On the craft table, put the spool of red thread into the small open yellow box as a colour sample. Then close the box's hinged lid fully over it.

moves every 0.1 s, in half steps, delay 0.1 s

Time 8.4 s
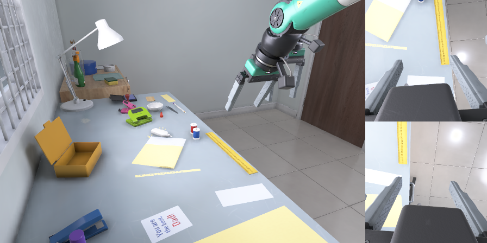C524 R573557423500600500594500535080e611453403 L538556403483588545594500535080e566467328

hold
B504502496
B513506485
B526511469
B539515453
B550519440
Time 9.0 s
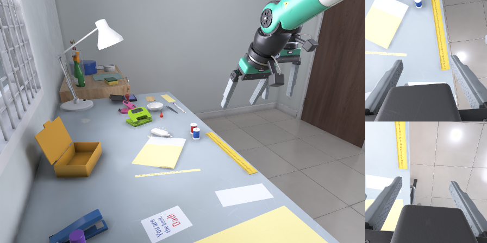C524 R571557432500600500596500528080e608453409 L535556414487588546596500528080e558467338

B558522431
B563524427
B563524426
B560522429
B553520436
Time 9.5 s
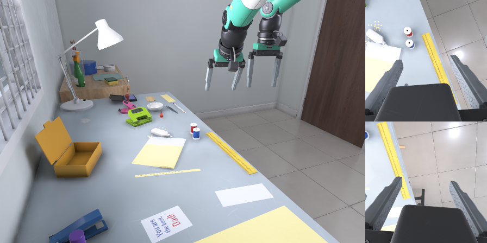C524 R569557464500600500600500504080e599453433 L530556456498588548600500504080e533467376

B544517448
B532513462
B519508477
hold
hold
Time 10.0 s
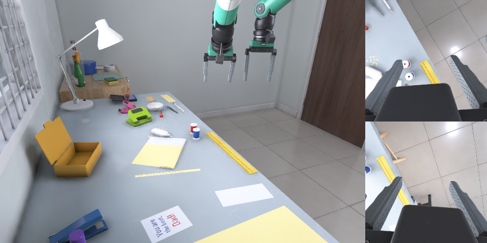C524 R571557480500600500600500492080e597453445 L532556476504588548600500492080e525467397

hold
hold
hold
hold
L488488499502496499470
L474472498504490500500
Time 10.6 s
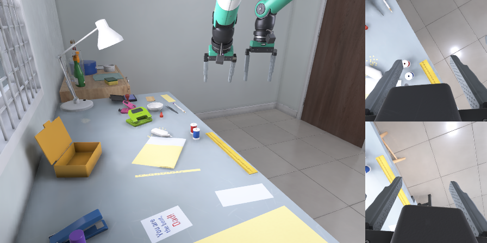C524 R571557479500600500600500492080e597453445 L532556475504588548600500492080e525467396

L446442493506478499500
L424414486509468500500
L413392477512462501500
L414386471513462502500
L430404472511468503500
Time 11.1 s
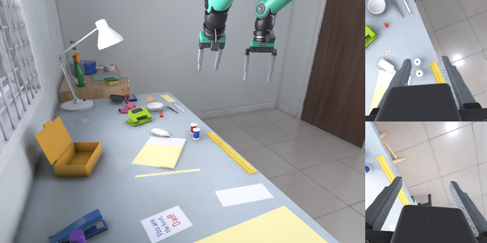C524 R571557479500600500600500492080e597453445 L518540473495585553599499512050e533463385

L450428479508476502500
L471460488
hold
L495494498501498502500
hold
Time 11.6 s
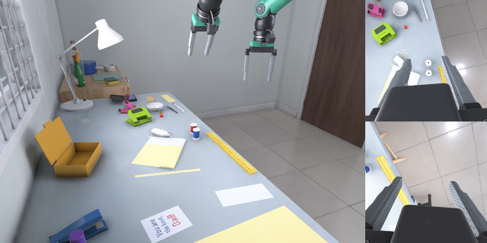C524 R571557479500600500600500492080e597453445 L512531470488583555598499522050e539461382

hold
hold
R500502500e500502500 L500502500
R500508500e500508500 L500510500e499508498
R500520500e500520500 L500520500e499520498
R500532500e500532500 L500532500e499532498
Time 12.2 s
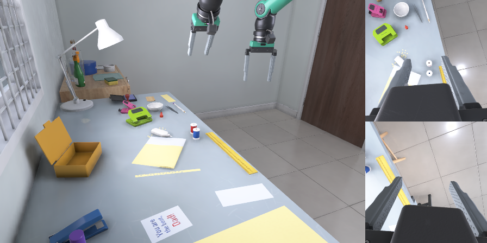C524 R571558479500600500600500492080e597454445 L512531470488583555598500522050e539462381

R500544500e499542503 L500544500e500544500
R500556500e486532517 L500554500e498552501
R498566501e485536519 L500566500e499558503
R498570501e490544515 L500570500e499560503
R498568501e497556504 L500568500e498562501
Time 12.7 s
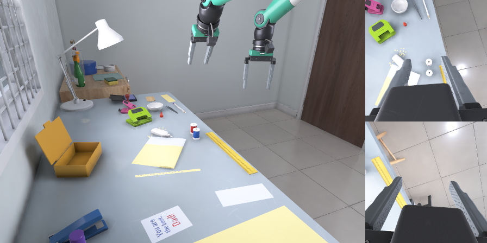C524 R571568479500600500600500492080e596462447 L512541470488582555598500522050e539472382

R499564503e500560500 L502562499e500560500
R499564503e500560500 L500562500e500560500
R499564503e500560500 L500560500e500560500
R498564501e500560500 L500562500e500560500
R498562501e500560500 L500560500e500560500
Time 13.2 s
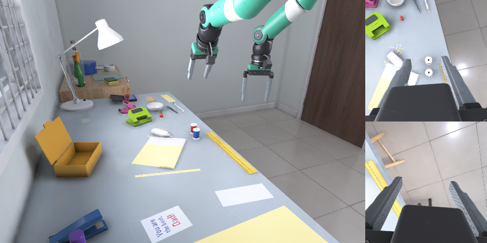C524 R571581479499600501600501492080e596474447 L512554470488582555598500522050e539485382

R498562501e500560500 L500560500e500560500
R499566503e502562499 L500564500e500560500
R499566503e502562499 L500562500e500560500
R501564502e502562499 L500562500e500560500
R498564501e502562499 L500562500e500560500
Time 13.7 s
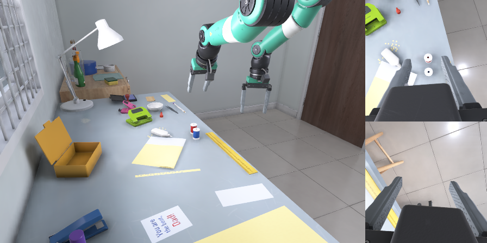C524 R571593479499600501600501492080e596486447 L512567470488582555598500522050e539497382

R498562501e500560500 L500560500e500560500
R498564501e500562500 L500562500e500560500
R498562501e500560500 L500560500e500560500
R499564503e502562499 L500562500e500560500
R498564501e500560500 L500562500e500560500
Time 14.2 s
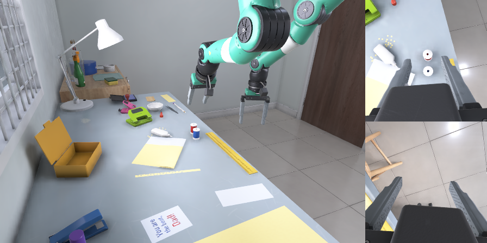C524 R571606479499600501600501492080e596499447 L512579470488582555598500522050e539510382

R499562503e498558501 L500558500e500560500
R498554501e504566495 L500552500e501558497
R499544503e515574481 L500542500e501552497
R500532500e515560481 L500532500e501538497
Re511536487
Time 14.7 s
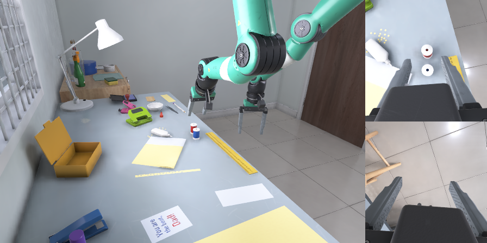C524 R571617480500600500600500492080e597512445 L512590470488583555598500522050e539521381

L500508500
R500502500
hold
hold
hold
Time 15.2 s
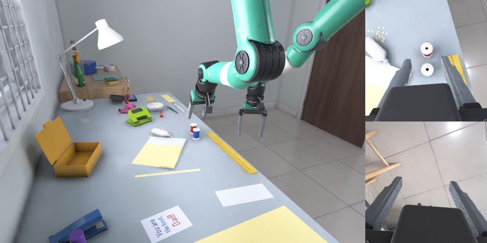C524 R571618479500600500600500492080e597514445 L512591470488583555598500522050e539522381

L498510505503500501500
L498520513508500502500
L495540525518500504500
L496554534525500505500
L494564540526500506500
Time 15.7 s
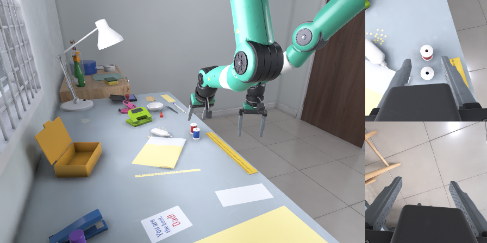C524 R571618479500600500600500492080e597514445 L511597473487578561598500522050e538523383

L492562540522498507500
L492550536514498504500
L494536526508500502460
L495522516503500501460
L498512508500500500460
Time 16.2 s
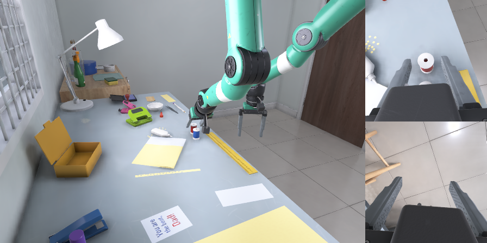C524 R571618479500600500600500492080e597514445 L510606480484571569597500522049e535526390

L500506504500500500500
L501502502500500500466
hold
hold
hold
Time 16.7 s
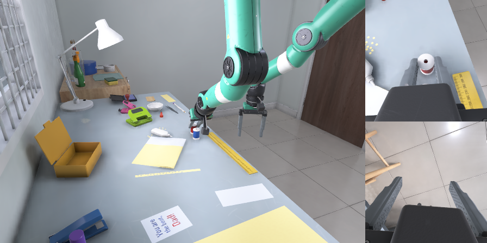C524 R571618479500600500600500492080e597514445 L510607480484571569597500523026e534526391

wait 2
L500486500497500499500
L498468496
L486434491492500498500
L470408482488500499500
L444404476482506509500
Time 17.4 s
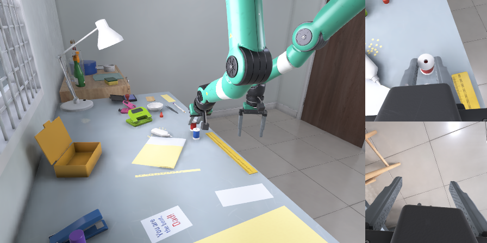C524 R571618479500600500600500492080e597514445 L508599479484573566597500523026e537525388

L420420473478514523500
L388454474472526545500
L361484475464538565500
L342504469455546576500
L333510460448552580500
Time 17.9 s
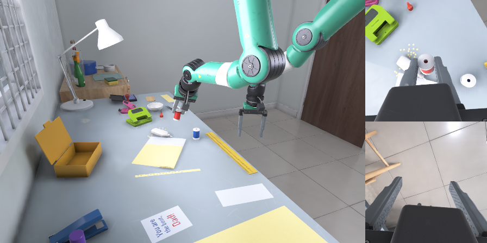C524 R571618479500600500600500492080e597514445 L487589474473579555595532502026e544526396

L333510447442552579500
L332506433438554574500
L337504420430552569500
L341500406424552561500
L348496391418550555500
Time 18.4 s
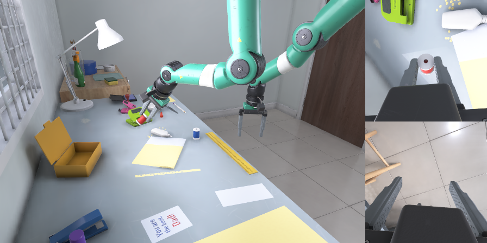C524 R571618479500600500600500492080e597514445 L454590462450578537561562450026e537530409

L356492380414550546500
L365488368412550538500
L375486361411548532500
L388484360414544526500
L402484369420540520500
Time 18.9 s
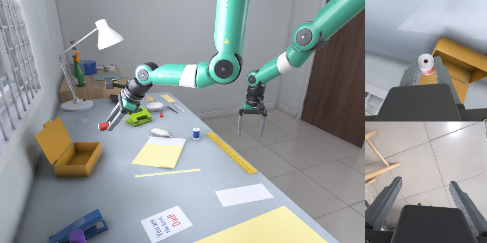C524 R571618479500600500600500492080e597514445 L428588436437577511521530407026e525531415

L425486395435530514500
L446488425453522509500
L470492457473512505500
hold
hold
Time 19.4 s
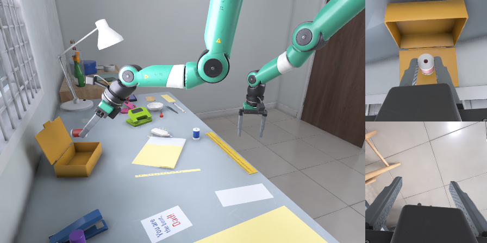C524 R571618479500600500600500492080e597514445 L417586422432573497505500400026e518530416

L499500498498500501500
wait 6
L499500498
hold
hold
L500500500
hold
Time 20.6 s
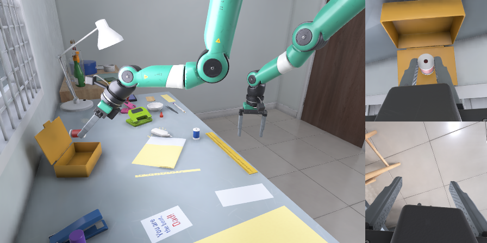C524 R571618479500600500600500492080e597514445 L417586421432573496505500400026e518530416

hold
L496510500
L491522500
L479546500
L470566500
L466582500502500499500
L470586500
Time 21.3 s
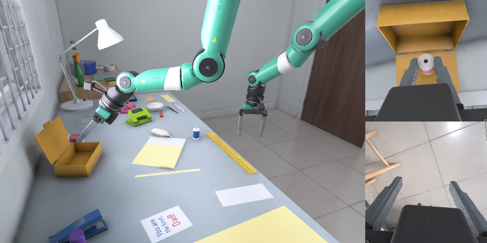C524 R571618479500600500600500492080e597514445 L413594421432573496505500400026e512529417

L481582499
L491572500
L498556501499500498500
L501540502
L501524502
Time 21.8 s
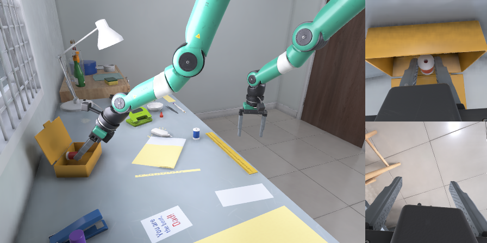C524 R571618479500600500600500492080e597514445 L410608421432573497505500400026e500526418

L503514501500500500510
hold
hold
hold
hold
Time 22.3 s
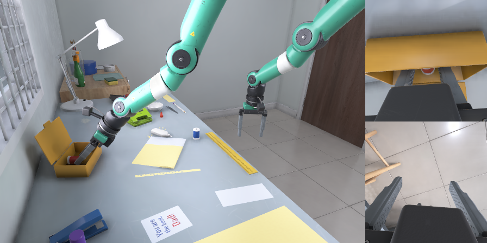C524 R571618479500600500600500492080e597514445 L410611421432573497505500400036e498525418

hold
L500486500
L500468500
L502432499500498504500
L503402501499498507463
L494374501499498512500
L477360499500500516500
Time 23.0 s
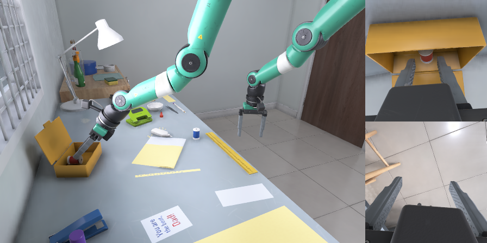C524 R571618479500600500600500492080e597514445 L411600421431572496506500400035e509529417

L447356499500500516500
L423362496500498516500
L400386495499498512500
L386416495499498510500
L387456497
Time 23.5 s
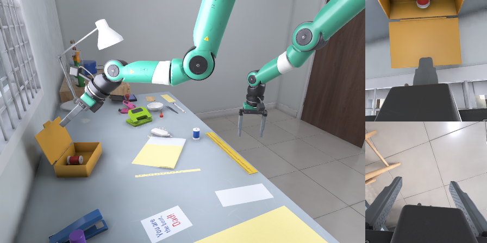C524 R571618479500600500600500492080e597514445 L398574421424565495507501400000e503527417

L397488499
L425524500
L456546499
L493550499
L523540501
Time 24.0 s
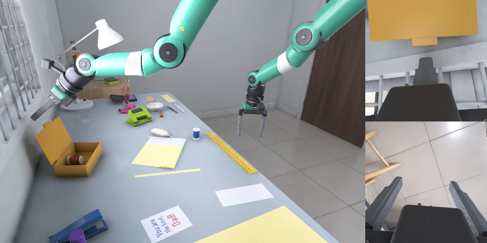C524 R571618479500600500600500492080e597514445 L381574421423563495507500400000e487520419

L556520502
L581504502
L598504502502500495500
L610516502501500488500
L608532503501500481500
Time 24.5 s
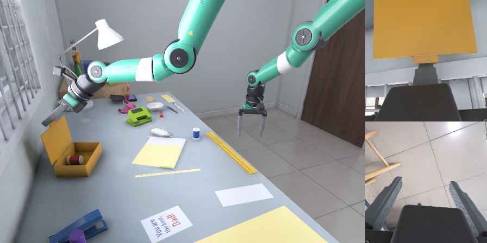C524 R571618479500600500600500492080e597514445 L394577421423564495507500400000e503527418

L604546503501500477500
L597562503503500471500
L590574502503500467500
L576580502503500467500
L562580501502500470500
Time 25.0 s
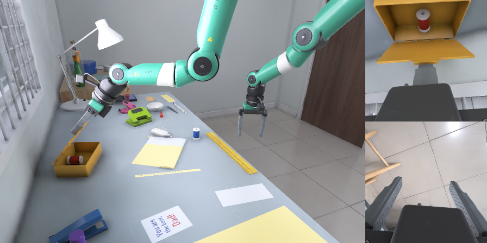C524 R571618479500600500600500492080e597514445 L414588421436577496507500400000e513529417

L541568501502500478500
L525552500
L509534500
L503520501
L500512500
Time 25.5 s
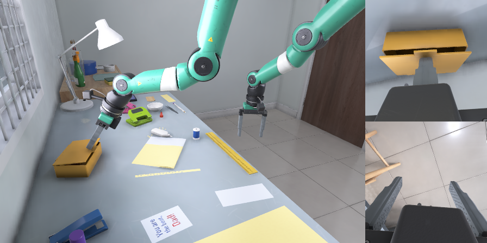C524 R571618479500600500600500492080e597514445 L421600421445584496507500400000e512529417

L500506500
L502506499
hold
L500504500
L500504500
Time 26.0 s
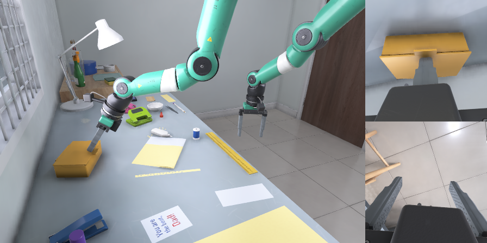C524 R571618479500600500600500492080e597514445 L421601421445584496507500400000e512529417

hold
L500504500
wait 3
L500494500498500501500
L500480500498500505540
L503454501498500513540
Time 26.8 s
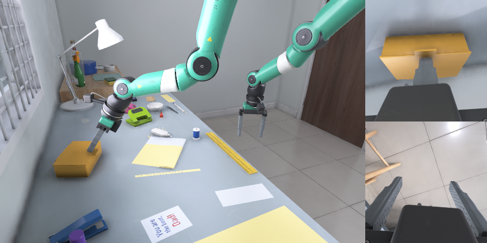C524 R571618479500600500600500492080e597514445 L421601421445583496507500400000e512529417

L509430500500500521540
L516416500498500526540
L521412500497500529540
L517428502498500526540
L513446502499500519538
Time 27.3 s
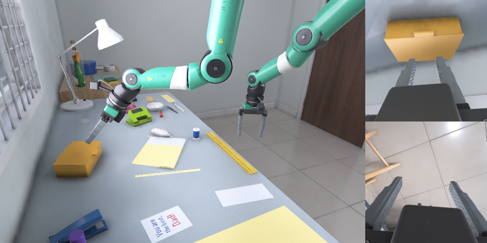C524 R571618479500600500600500492080e597514445 L423587421433574495507500400049e525531415

L507470501499500512500
hold
hold
hold
hold
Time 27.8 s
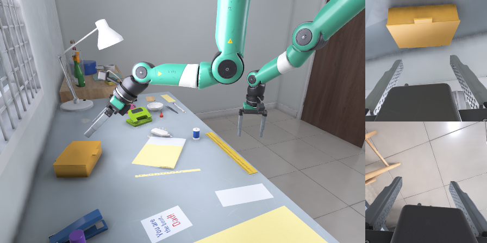C524 R571618479500600500600500492080e597514445 L425582421428570495507500400080e528531415

hold
hold
hold
hold
hold
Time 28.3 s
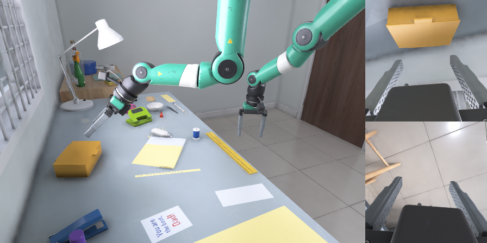C524 R571618479500600500600500492080e597514445 L425582421428570495507500400080e528531415

hold
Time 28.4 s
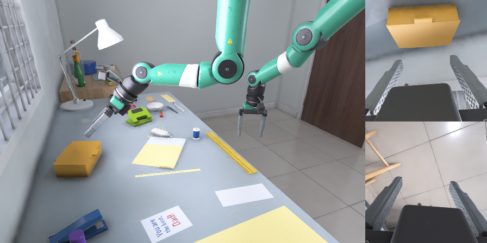C524 R571618479500600500600500492080e597514445 L425582421428570495507500400080e528531415

hold
hold
hold
hold
hold
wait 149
done
